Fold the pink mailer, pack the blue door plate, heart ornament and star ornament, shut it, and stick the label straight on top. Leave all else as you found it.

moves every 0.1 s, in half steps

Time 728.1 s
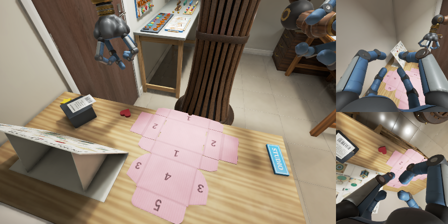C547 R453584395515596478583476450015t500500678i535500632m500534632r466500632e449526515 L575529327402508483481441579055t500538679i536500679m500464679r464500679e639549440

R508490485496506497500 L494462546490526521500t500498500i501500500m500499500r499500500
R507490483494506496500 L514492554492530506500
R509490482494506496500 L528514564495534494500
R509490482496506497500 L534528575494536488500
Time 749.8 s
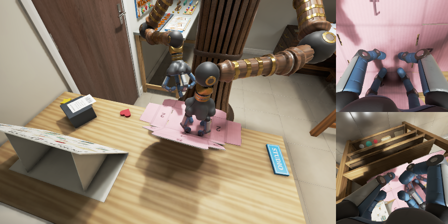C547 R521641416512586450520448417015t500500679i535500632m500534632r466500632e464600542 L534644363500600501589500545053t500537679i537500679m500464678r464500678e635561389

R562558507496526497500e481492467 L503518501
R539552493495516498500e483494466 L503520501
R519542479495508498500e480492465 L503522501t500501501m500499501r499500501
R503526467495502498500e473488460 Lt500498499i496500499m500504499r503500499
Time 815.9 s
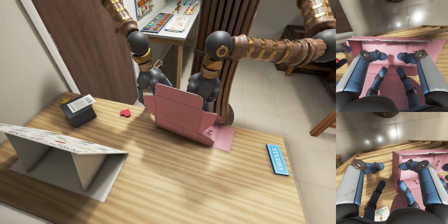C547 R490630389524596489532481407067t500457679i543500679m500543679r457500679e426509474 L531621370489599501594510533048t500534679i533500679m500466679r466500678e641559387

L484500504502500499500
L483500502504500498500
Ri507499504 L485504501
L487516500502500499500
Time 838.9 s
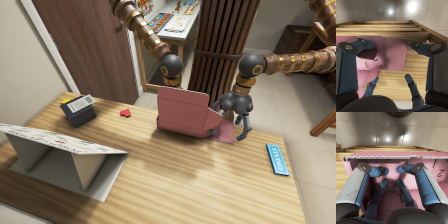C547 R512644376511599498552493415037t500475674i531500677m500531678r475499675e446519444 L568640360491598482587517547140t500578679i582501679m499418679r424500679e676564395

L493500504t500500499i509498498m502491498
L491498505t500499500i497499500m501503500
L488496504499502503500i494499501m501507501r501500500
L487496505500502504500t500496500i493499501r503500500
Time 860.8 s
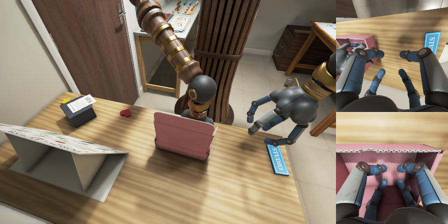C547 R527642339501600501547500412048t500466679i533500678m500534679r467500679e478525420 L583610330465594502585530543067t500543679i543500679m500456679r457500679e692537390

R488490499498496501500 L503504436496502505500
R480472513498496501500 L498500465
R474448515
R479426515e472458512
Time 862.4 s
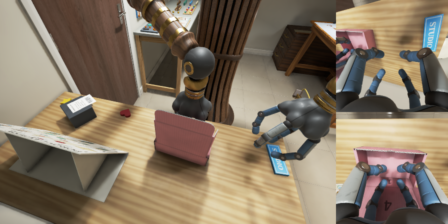C547 R521623343500600500549500413048t500466679i533500678m500534679r466500679e469511425 L583610320464593500585533542067t500543679i543500679m500456679r457500679e688538388

hold
R490500546 L513500504496514497500t500504499i504500499m500496500r496500500
R476500591499498498500e441484539 L527502504495526494500t500510499i510500499m500491500r490500500
R456494603496498493500e417474562 L530502507494530492500t500515500i515500500m500486500r486500500
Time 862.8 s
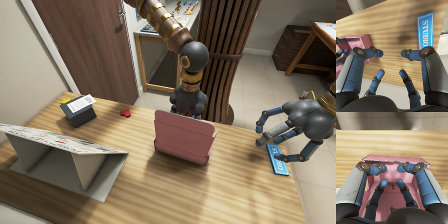C547 R518623355501600499549499413048t500466679i533500678m500534679r466500679e462508429 L587611321466594503590531530079t500550678i549500678m500451679r451500679e689537389

R440484593495500489500 L529500508494532492500t500512500i513500500m500487500r487500500
R426480585494500488500 L528504506494532492500m500492500
R418476573491500487500e408490601 L529504503494532492500t500503500
R406478554490500485500e418496603 L529506503494530492500i501500500
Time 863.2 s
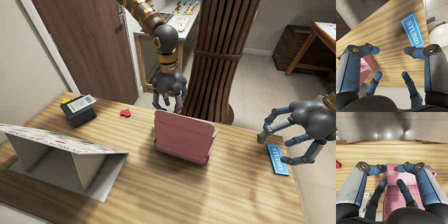C547 R505619370508599493549490413048t500466679i533500678m500534679r466500679e442503449 L593612321472596505596528508099t500559678i559500679m500441679r440500679e690535389

R397478537492500484500e428506602 L527504504494530492500
R394478525493500486500e441514595 L525504505494532492500e493488495
R394480516491500487500e451522588 L525506505494532492500e493488495
R400480493491500487500e466530565 L524506503494530492500e493490495
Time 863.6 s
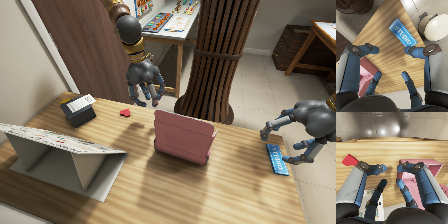C547 R482614375519597486547479415048t500466679i533500678m500534679r466500679e427504472 L599613322478597506596522484099t500560679i560500679m500441679r440500679e691533388

R408482468491500487500e481542539 L525508505494530492500e493494495
R413482448491500487500e493548513 L524508503494530492500e493494495
R419484442492500488500e501546497 L521508503495530494500e494496496
R444488457494500492500e505536488 L521508505495530494500e490498494
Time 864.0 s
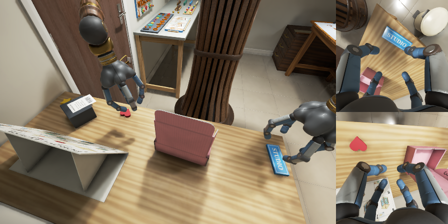C547 R461611364530593480545468416048t500466679i533500678m500534679r466500679e425513478 L604615322486599506590515458099t500560679i560500679m500441679r440500679e691531388

R469492475495500496500e507522487 L521508505494532492500e494496496
R490496489 L521508505494532492500e494494496
R499496498 L519508506494532492500e494494496
L518510504494532492500e490494494
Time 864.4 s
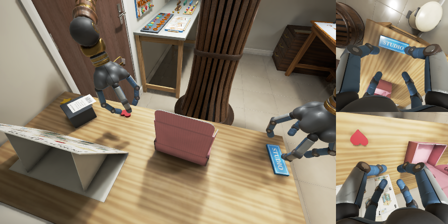C547 R459610362531593479544466417048t500466679i533500678m500534679r466500679e425515477 L608618323493600504577508437099t500560679i560500679m500441679r440500679e692530388

L515512503494530492500
L515512503494530492500
L513516504494530492500
L511532504495524496500
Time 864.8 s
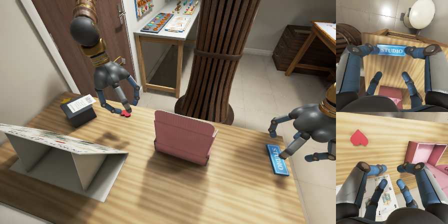C547 R459610362531593479544466417048t500466679i533500678m500534679r466500679e425515477 L611621323499600500561501421099t500560679i560500679m500441679r440500679e692529388

L506546504496514497500
L504534503499506498500
L501510502
hold
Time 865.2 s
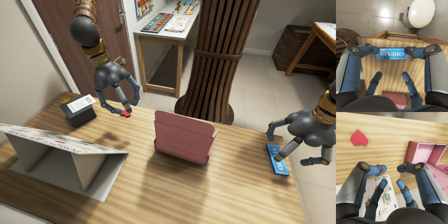C547 R459610362531593479544466417048t500466679i533500678m500534679r466500679e425515477 L612627323500600500557500418099t500560679i560500679m500441679r440500679e691532388

hold
hold
hold
R504498500 L504500500
hold
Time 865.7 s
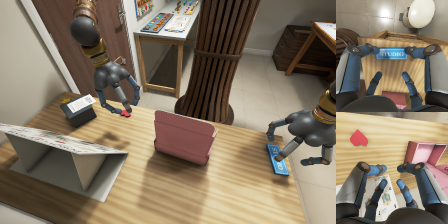C547 R459610361531593479544466417048t500466679i533500678m500534679r466500679e425515477 L612627323500600500558500418099t500560679i560500679m500441679r440500679e691532389

R503498501
hold
hold
L498530501e485512497
L497562499
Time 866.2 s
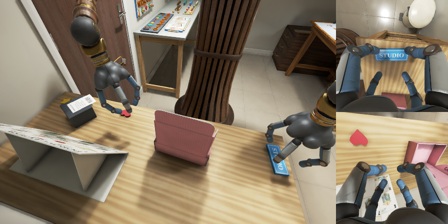C547 R459610362531593479544466417048t500466679i533500678m500534679r466500679e425515477 L612630323500600500558500418099t500560679i560500679m500441679r440500679e691533388

L498568501
L500554500
L501540502
L502528504
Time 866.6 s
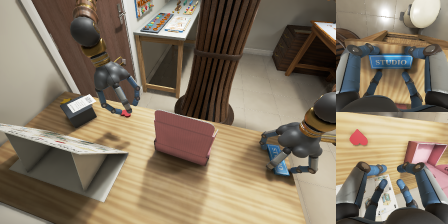C547 R459610361531593479544466417048t500466679i533500678m500534679r466500679e425515477 L612643323500600500558500418099t500560679i560500679m500441679r440500679e687540389

L502514504
hold
hold
Lt500498500i498500500m500502500r502500500
Lt500495500i495500500m500505500r505500500
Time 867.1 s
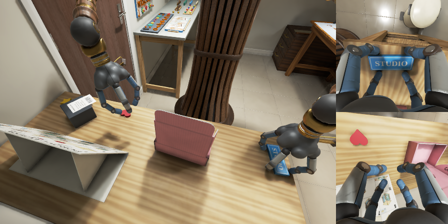C547 R459610361531593479544466417048t500466679i533500678m500534679r466500679e425515477 L612644323500600500558500418098t500559679i559500679m500441679r441500679e687542389

hold
Lt500496500i496500500m500505500r505500500
Lt500496500i496500500m500504500r505500500
Lt500496500i496500500m500504500r505500500
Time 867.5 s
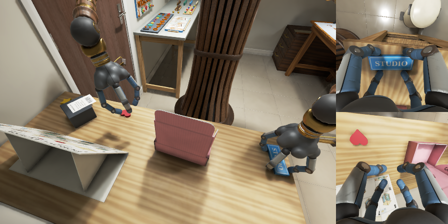C547 R459610361531593479544466417048t500466679i533500678m500534679r466500679e425515477 L612644323500600500558500418087t500553679i554500679m500446679r447500679e687542389

Lt500496500i496500500m500504500r505500500
Lt500496500i496500500m500504500r504500500
Lt500496500i496500500m500504500r504500500
L501500502t500496500i496500500m500504500r504500500
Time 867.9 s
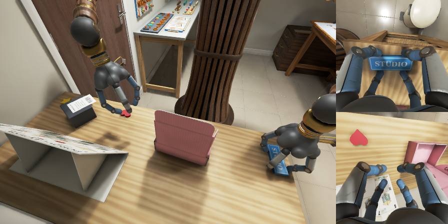C547 R459610361531593479544466417048t500466679i533500678m500534679r466500679e425515477 L612644323500600500558500418078t500548679i550500678m500451678r451500679e687542389

Lt500496500i496500500m500504500r504500500
Lt500501500i496500500m500504500r499500500
Li496500500m500500501
Lt500495499i495500499m500505499r506501499
Lt500490497i488500496m500512496r514501496
Lt500486496i483499494m500518494r520500494
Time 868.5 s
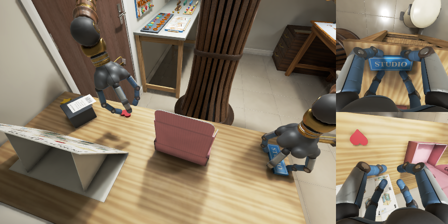C547 R459610361531593479544466417048t500466679i533500678m500534679r466500679e425515477 L612644323500600500558500418071t500545678i546501678m499454678r454499678e687542389

Lm501516494r518501494
Li487496496m504513496r516504495
Li488495496r514507495
Li488494496m506512496r514508495
Lr514509495
hold
Li488493496m507512496r514510495
hold
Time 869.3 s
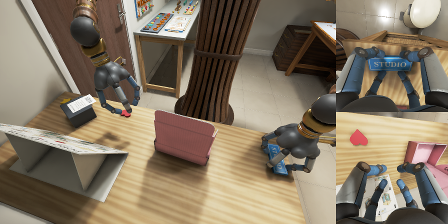C547 R459610361531593479544466417048t500466679i533500678m500534679r466500679e425515477 L612645323500600500558500418066t500543678i543503677m497458677r457496678e687542389

hold
Li488492496m508512496r514511495
hold
Li488491496m509512496r514512495
hold
Li488490496m510512496r514513495
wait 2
L501478502e498486496
L501454502t500490496i487489495m512512496e504472494
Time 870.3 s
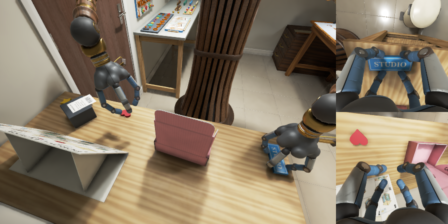C547 R459610361531593479544466417048t500466679i533500678m500534679r466500679e425515477 L612643323500600500558500418066t500543678i543502677m497458677r457497678e687540389

L503424501e507460492
L501408502500498500500e511456495
L490424507500492500500e501466493
L480454513500484500500e486484489
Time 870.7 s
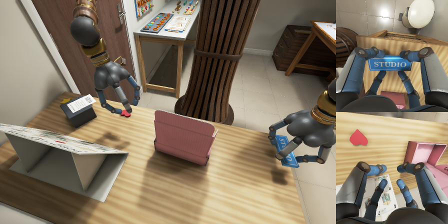C547 R459610362531593479544466417048t500466679i533500678m500534679r466500679e425515477 L611627323500600499560499420066t500543678i543502677m497457677r457497678e691531388

L464478518500474500500e477498489
L454492524500468500500e470506489
L444498531500466500500e464510487
L438496536500466500500e459510485
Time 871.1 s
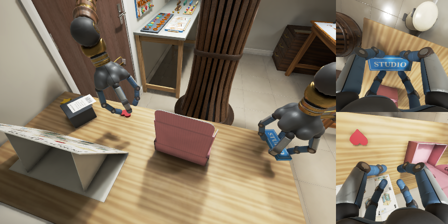C547 R459610361531593479544466417048t500466679i533500678m500534679r466500679e425515477 L601624328500600499576499435066t500543678i543502677m497457677r457497678e686531386

L434496538503466501500e454510485
L430498538501466502500e452512486
L426498540500466500500e448514486
L424498541500468500500e444516486
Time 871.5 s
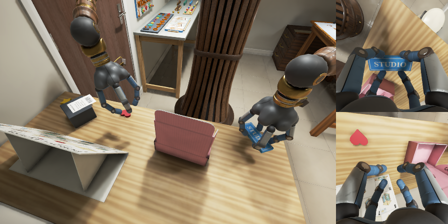C547 R459610361531593479544466417048t500466679i533500678m500534679r466500679e425515477 L588624335500600499589499454066t500543678i543502677m497457677r457497678e677533383

L422496542500468500500e439512486
L421498543501466502500e437512487
L421498543501466502500
L422498542500466500500
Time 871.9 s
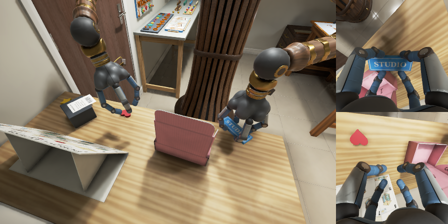C547 R459610361531593479544466417048t500466679i533500678m500534679r466500679e425515477 L568624345501600500598499482066t500543678i543502677m497457677r457497678e665535381

L426496540500466500500
L427498537501466502500e432508494
L430498529499466503500
L429498520498466501500
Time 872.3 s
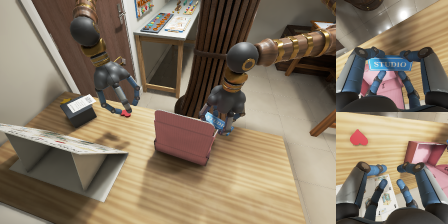C547 R459610361531593479544466417048t500466679i533500678m500534679r466500679e425515477 L551623353501600500600499508066t500543678i543502677m497457677r457497678e651537380

L427498510500468500500
L426498500500468500500
L427500492499466503500e415504505
L425500484499468503500e410498508
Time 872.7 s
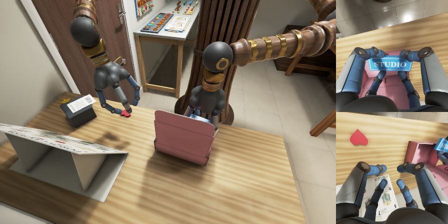C547 R459610361531593479544466417048t500466679i533500678m500534679r466500679e425515477 L537623353501600500595499530066t500543678i543502677m497457677r457497678e634539380

L424496465498480501500
L428494451498492501500
L455494465
hold
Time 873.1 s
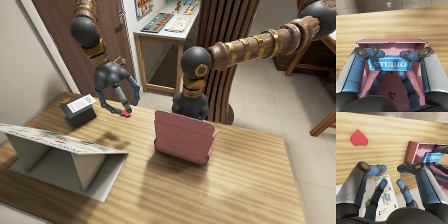C547 R459610361531593479544466417048t500466679i533500678m500534679r466500679e425515477 L520623345501600501591498542066t500543678i543502677m497457677r457497678e616537383

hold
hold
hold
L501498502
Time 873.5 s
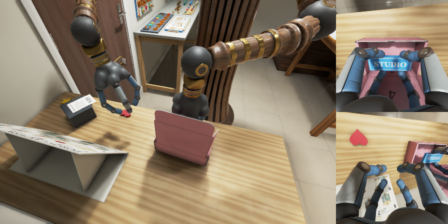C547 R459610361531593479544466417048t500466679i533500678m500534679r466500679e425515477 L520623345501600500591499542066t500543678i543502677m497457677r457497678e616537383

L498512496
L496534488
L498554487
L501562493e466528517
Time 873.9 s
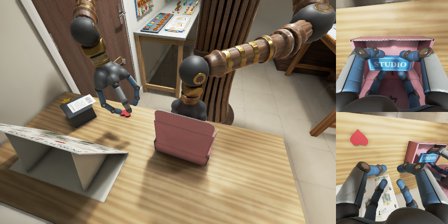C547 R459610362531593479544466417048t500466679i533500678m500534679r466500679e425515477 L519630343501600500591499542066t500543678i543502677m497457677r457497678e613541385

L503558496e472524516
L503548501
L502538504
L503528501
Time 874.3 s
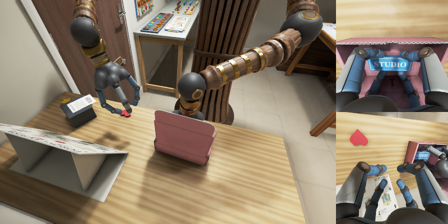C547 R459610361531593479544466417048t500466679i533500678m500534679r466500679e425515477 L519642342501600500591499542066t500543678i543502677m497457677r457497678e610546388

L503516501
L504504503
Lt499489496i488488496
hold
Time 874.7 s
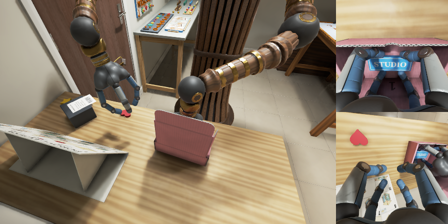C547 R459610361531593479544466417048t500466679i533500678m500534679r466500679e425515477 L519644342500600500591500542066t500543678i543502677m497457677r457497678e609547388

hold
R481506539508502512500t500495500i506500500m500506500r494500500 L503500501t500495498i494496498m504506498r507504498
R464516574516506523500t500489500i512500500m500511500r489500500e495458512 Lt500501500i499500500m500501500r501500500
R459524583518508527500t500487500i513500501m500513500r487500500e497450508 Li501500500m500499500r499500500
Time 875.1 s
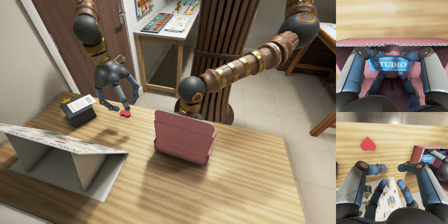C547 R454612369523596484545475414058t500461679i538500678m500538679r462500679e424510479 L519644342501600500591500542067t500544678i543503677m496457677r456496678e609547388

R465530576520508526500 Lt500501500i502499500m501498500r498501500e485500505
R471534562523508527500i505500500 Lt500502500i503498500m501497500r498501500
R477536548520508526500 L503498501t500503500i503499500m501497500r497501500
R489548530514504518500 L504488503t500504500i504499500m501496500r496501500
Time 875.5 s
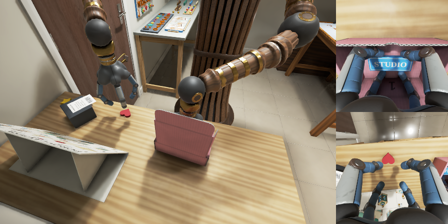C547 R447619382506600495543493410075t500452679i547500679m500547679r453500679e425501477 L519644342501600500591500542071t500546678i545503677m496455677r454495678e609547388

R497550513 L502472504r496502500
R502532504 L502448504m501497500
R504508503501500502500 L504428507i502499501m502498501r498502501
L508416516t500501501m502498501r499502501e516462483
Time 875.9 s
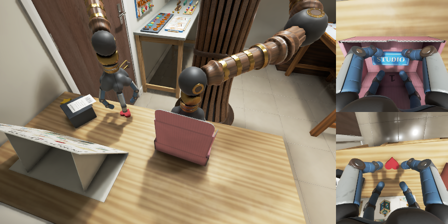C547 R446628385500600500542500409076t500452679i548500679m500548679r452500679e426505475 L519634342501600500591500542079t500549678i549502678m498451678r450498678e613543386

L516418528i502499501r499502501e528460481
L544448543t500501500
L575482551501500502500t500501500i501499500m501499500
L598492542502500508500
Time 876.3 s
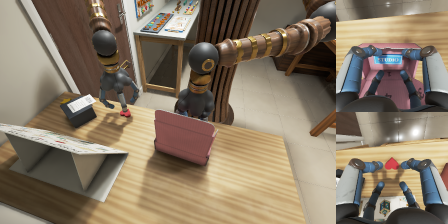C547 R446627385500600500542500409076t500452679i548500679m500548679r452500679e426505474 L528623351500600499591501542081t500551679i551501679m499450678r449499679e628538381

L609484525505502513500e636516494
L612478508504504516500e636512503
R501498502 L609478494504504516500e630510512
L604478474504504516500e617510519
